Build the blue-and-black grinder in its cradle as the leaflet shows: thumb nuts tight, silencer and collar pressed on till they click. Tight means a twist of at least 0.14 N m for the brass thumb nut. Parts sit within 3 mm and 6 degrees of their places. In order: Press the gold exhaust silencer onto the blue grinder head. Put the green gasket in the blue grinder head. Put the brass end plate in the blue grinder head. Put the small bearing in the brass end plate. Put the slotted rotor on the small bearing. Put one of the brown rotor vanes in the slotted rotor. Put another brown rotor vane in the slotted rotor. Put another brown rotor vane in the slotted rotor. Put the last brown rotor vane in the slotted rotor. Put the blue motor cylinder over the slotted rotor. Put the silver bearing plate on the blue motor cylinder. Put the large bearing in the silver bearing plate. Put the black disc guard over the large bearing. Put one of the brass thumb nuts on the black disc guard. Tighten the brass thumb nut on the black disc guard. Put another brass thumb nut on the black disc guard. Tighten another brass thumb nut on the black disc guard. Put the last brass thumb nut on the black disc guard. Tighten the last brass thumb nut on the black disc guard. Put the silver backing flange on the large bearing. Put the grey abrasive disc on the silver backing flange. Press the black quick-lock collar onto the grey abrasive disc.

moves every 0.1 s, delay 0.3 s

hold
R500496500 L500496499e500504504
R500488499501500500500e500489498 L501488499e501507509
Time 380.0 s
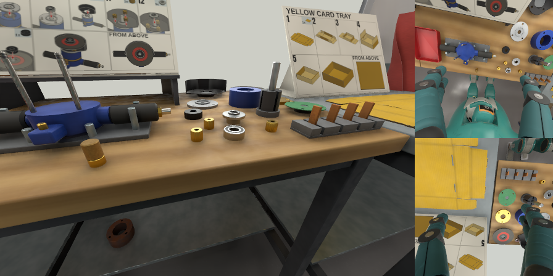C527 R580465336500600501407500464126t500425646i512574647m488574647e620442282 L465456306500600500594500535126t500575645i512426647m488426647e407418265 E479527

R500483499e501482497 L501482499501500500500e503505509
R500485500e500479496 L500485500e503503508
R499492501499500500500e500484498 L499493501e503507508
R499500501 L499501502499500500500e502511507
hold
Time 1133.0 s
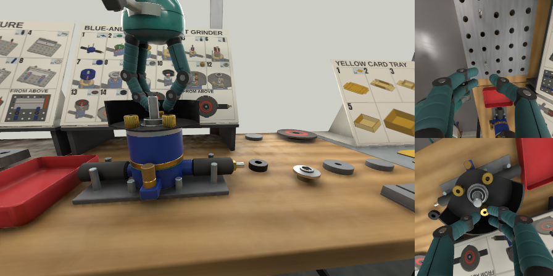C516 R477500314496599511401494515013t500485645i512514646m488516647e553453307 L376486281500600500507500600019t500519645i512482646m488482647e360442210 E494516

hold
Ri500501500
hold
hold
R501504500
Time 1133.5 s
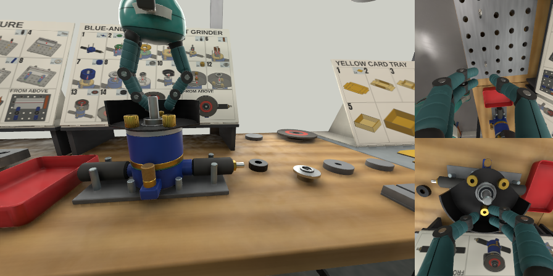C516 R476499314495600508403497476016t500483645i512516646m488517647e552455307 L376485281500600500507500600019t500519645i512482646m488482647e360442210 E494516

R501508499
R501510499
R500509500e501502500
Re501498499
hold
hold
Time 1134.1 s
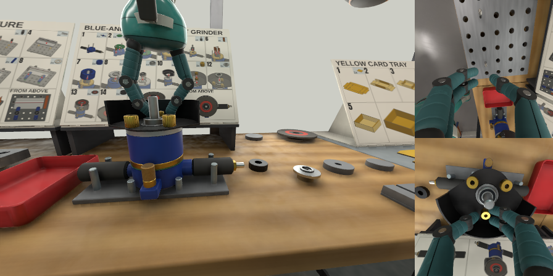C516 R477502314496600508403497477016t500483645i512516646m488517647e553456307 L376486281500600500507500600019t500519645i512482646m488482647e360442210 E494516

R500501500
Rt500504500i500497501m500494500
Rt500505500i500496501
Rt500505500m500494499
Rt500501500i500495500m500493499
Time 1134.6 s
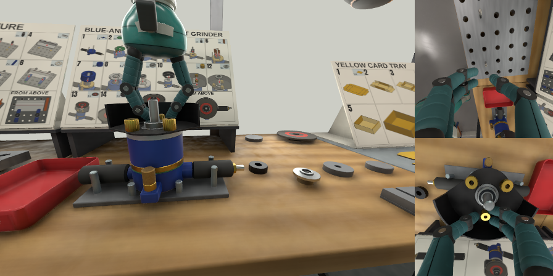C516 R477505314495600508403497477016t500483645i512516646m488517647e553457307 L376487281500600500507500600019t500519645i512482646m488482647e360442210 E494516

Ri500494500m500498500
Rt500511496i500492497m500492497
Rt500521490i500485493m500485493
Rt500529484i500480490m500479489
Rt500527484i500480490
Rt500526485i500479490
Rm500482491
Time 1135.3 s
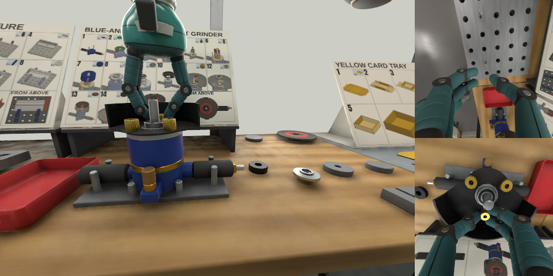C516 R477504314495600508403497477007t500487646i512512647m488510647e553457307 L376487281500600500507500600019t500519645i512482646m488482647e360442210 E494516

R500501500500503500500
R500501499501518501500
R501501499501534503500
R501501499502542504500
R500501499502541503500
R500500499501526502500
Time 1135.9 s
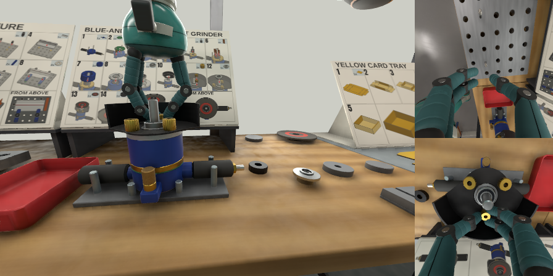C516 R477505314495600508401496488004t500489645i512512646m488508646e553457307 L376487281500600500507500600019t500519645i512482646m488482647e360442210 E494516

hold
R500501501500502500500
hold
Rt500519490i500484493m500485493
R500500500t500507497i500494498m500495498
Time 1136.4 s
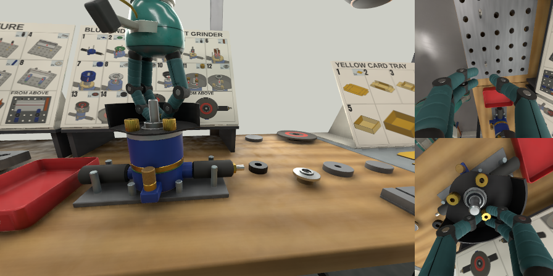C516 R477505314496599513409491540004t500489644i512512646m488509646e553457307 L376487281500600500507500600019t500519645i512482646m488482647e360442210 E494516

Rt500499500i500501500m500501500
R500501500t500498500i500502500m500502500
R500500500t500497500i500503500m500503500
R500496500t500497500i500502500
R499491500
R499490500t500499500m500502500
R500493500500497500500
R501496501499482498500t500499500i500499500m500503500
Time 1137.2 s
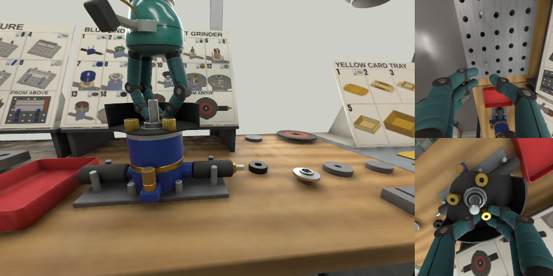C516 R477504314497599513409492541010t500486645i512516647m488511647e553456307 L376487281500600500507500600019t500519645i512482646m488482647e360442210 E494516

R500498502499466497500m500503500e502498500
R499500502499458497500t500498501
R499500502499459497500i500501500
R499500501499474497500i500501500
hold
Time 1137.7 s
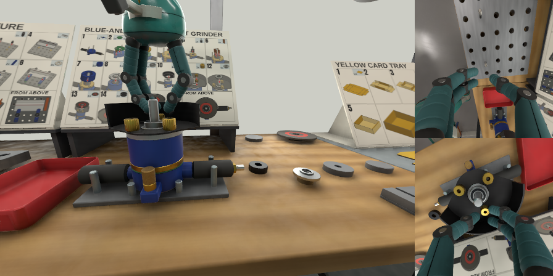C516 R477501314496599511403493523014t500484645i512516647m488514647e553455307 L376487281500600500507500600019t500519645i512482646m488482647e360442210 E494516

R500500500500499500500
hold
hold
R500504499
R500508499
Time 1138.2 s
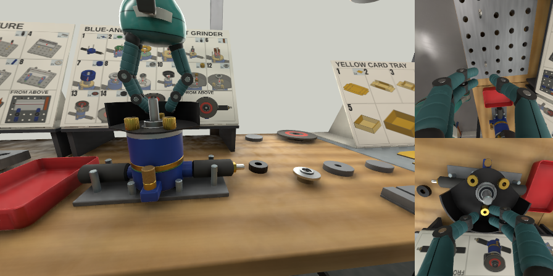C516 R477500314496600508403498476017t500483646i512517647m488516647e553455307 L376486281500600500507500600019t500519645i512482646m488482647e360442210 E494516

R501510499
R500509500
R500505500
hold
hold
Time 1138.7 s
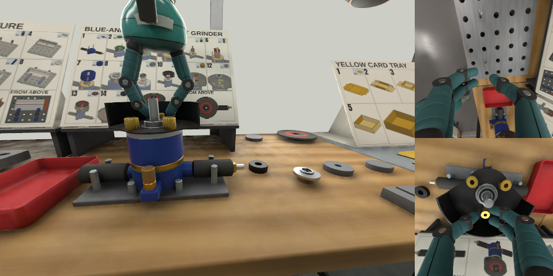C516 R477503314495600508403497476017t500483646i512517647m488516647e553457307 L376486281500600500507500600019t500519645i512482646m488482647e360442210 E494516

Rt500506500i500496501m500495500
hold
Ri500496500m500495500
Rt500500499i500494500m500494500
Rt500500499i500494499m500499499
Rt500506497i500496498m500496498
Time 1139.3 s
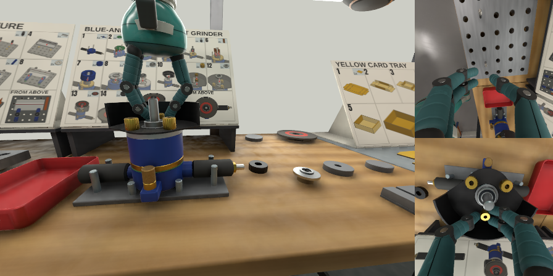C516 R477504314495600508403497477012t500486646i512515647m488514647e553457307 L376486281500600500507500600019t500519645i512482646m488482647e360442210 E494516

Rt500518493i500489495m500489495
Rt500527487i500483492m500482492
Rt500528485i500480491m500479490
Ri500479490
hold
Rt500525486
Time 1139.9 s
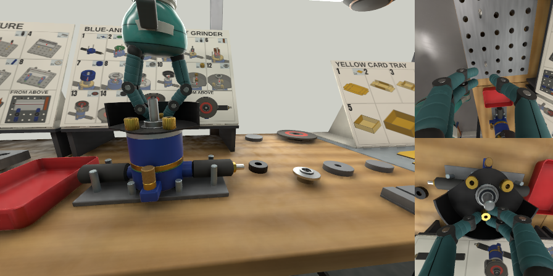C516 R477504314495600508403497477006t500488645i512513646m488511646e553457307 L376486281500600500507500600019t500519645i512482646m488482647e360442210 E494516

Rm500481491
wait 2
R500501499501518501500
R500501499501536503500
R500501499502543504500e501497500
R500501499502541503500
R500501501501526502500i500482492m500478489
R501500502501510501500
Ri500484492m500475487
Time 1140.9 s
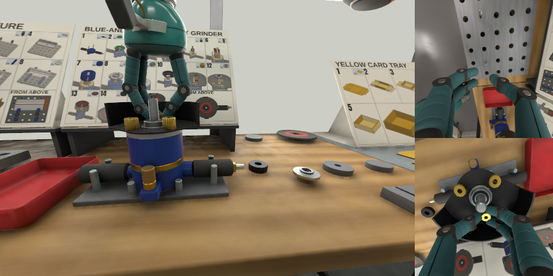C516 R477504314495599511402493519005t500489645i512511646m488511647e553457307 L376486281500600500507500600019t500519645i512482646m488482647e360442210 E494516

hold
Rt500519490i500488494m500480491
Rt500507497i500496498m500493497
R500501502t500499500i500501500m500501500
Rt500498500i500502500m500502500
R500500502t500497500i500504500m500503500
R501496502t500496500i500504500m500503500
R501491502
R500489502i500502500m500503500
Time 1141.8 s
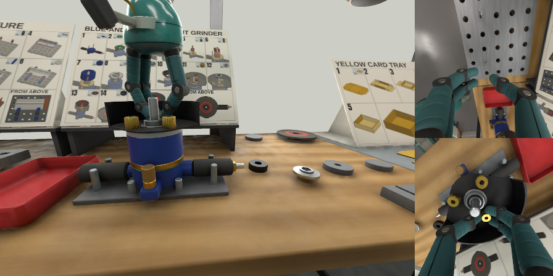C516 R477504313496599513409491540007t500488645i512510646m488515647e553456307 L376486281500600500507500600019t500519645i512482646m488482647e360442210 E494516

R500492502500497500500m500503500
R500496502499482498500
R500499502498466497500t500499500m500500499e501500500
R499500502498458496500m500498499
R499500502499459497500t500499501i500501501
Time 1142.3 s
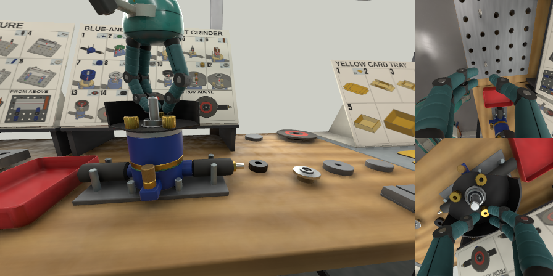C516 R477500314496599513408491539015t500484645i512515646m488518647e553454307 L376486281500600500507500600019t500519645i512482646m488482647e360442210 E494516

R499500501500474498500
hold
hold
hold
R500488500500500500500t500499500i500501500
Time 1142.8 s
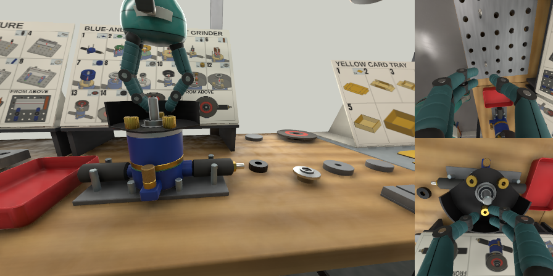C516 R477500314495600508403497477016t500483645i512516647m488517646e553455307 L376486281500600500507500600019t500519645i512482646m488482647e360442210 E494516

R501477500500502500500
R502480497499513500500
R502489495499525500500
R502494494499531500500e499490498
R503498493499533500500e501490498
